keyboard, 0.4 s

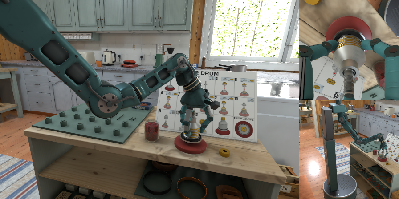R 163 270 555, 0 100 0, -100 0 6, 53, tips 0 -34 152, 30 17 152, -31 18 152. Base. Camera 340, 1 28 96, 100 -3 0

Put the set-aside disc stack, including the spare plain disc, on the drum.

> w1 z4 thumb 0 -7 2 index 7 5 2 middle -7 4 1
